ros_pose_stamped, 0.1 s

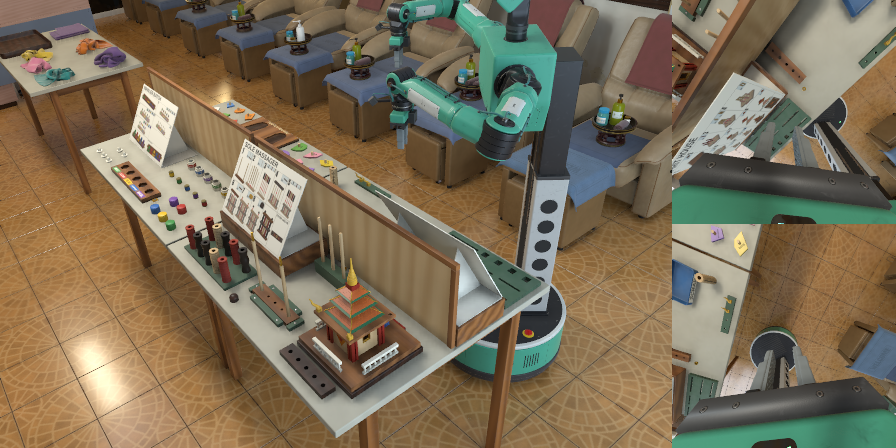R 453 -363 1279, 0 0 -100, -30 -95 0, 26. L 451 360 1279, -1 0 -100, -30 -95 0, 26. Base. Camera 483 2085 2166, 10 -82 -57, -100 -7 -7
right_pose: {position: {x: 0.4526, y: -0.3629, z: 1.2790}, orientation: {x: -0.988, y: 0.154, z: 0.000, w: 0.000}}
right_gripper: {position: 0.0264}
left_pose: {position: {x: 0.4514, y: 0.3601, z: 1.2788}, orientation: {x: 0.989, y: -0.150, z: -0.003, w: 0.000}}
left_gripper: {position: 0.0264}
base: {forward: 0.0000, left: 0.0000, turn_left: 0.000}

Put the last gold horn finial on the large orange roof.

right_pose: {position: {x: 0.4517, y: -0.3610, z: 1.2799}, orientation: {x: -0.988, y: 0.154, z: 0.000, w: 0.000}}
left_pose: {position: {x: 0.4531, y: 0.3517, z: 1.2722}, orientation: {x: 0.984, y: -0.180, z: -0.004, w: 0.000}}
left_gripper: {position: 0.0324}
base: {forward: 0.0001, left: 0.0001, turn_left: 0.000}
